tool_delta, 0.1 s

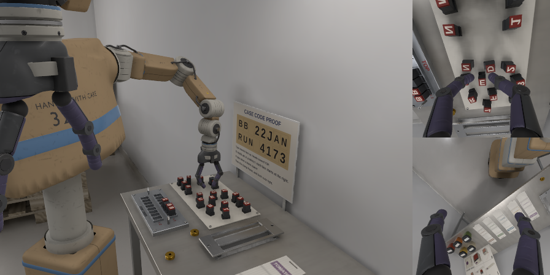R -164 149 304, 0 100 0, 28 0 96, 126, tips 0 -74 146, 0 74 147. L 12 554 1129, -1 100 -1, 94 1 35, 26, tips 0 21 146, 0 -21 147. Base. Camera 630, 0 30 95, 100 0 0

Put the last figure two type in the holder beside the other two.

R500500500500500500500i500500500 L501545502499500503501t500500500i500500500 B500500500
